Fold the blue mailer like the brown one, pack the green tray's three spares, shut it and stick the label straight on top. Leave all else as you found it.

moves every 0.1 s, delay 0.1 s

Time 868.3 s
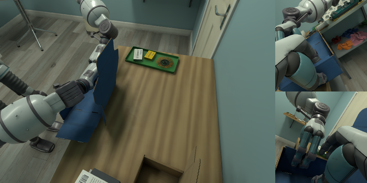C551 R451661401519585550540447575061t521517654i530599655m506599654e341636291 L442670416492594468524533591003t521454652i528430654m506431652e392602544

hold
L500503501501500500500
R501500501 L500504500502500500500t501477491i501515494m501510495
L500504500503500500500t501481493i501513495m501509495
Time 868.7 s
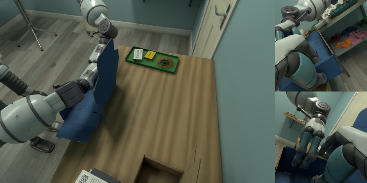C551 R451661401519585550540447575061t521517654i530599655m506599654e341636291 L442670416492595470524531592003t521454652i528430654m506431652e393601544

R500501501 L500504500503500499500t500484494i501511496m501508496
R500502500 L500504500504500499500t500486496i500510497m500507497
R501503500 L500504500504500499500t499487496i500509497m500506498
R501504500 Lt499487496i499508497m500505498
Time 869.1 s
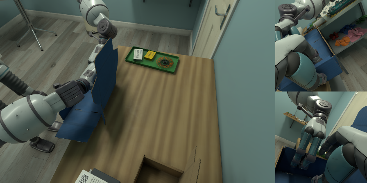C551 R451661401519585550540447575061t521517654i530599655m506599654e341636291 L442670416494596475525526593004t522455653i530430654m506431651e394600544

R501505501
R501506500 Lt500488496m500505498
R501507500 Li500507498
R501510500
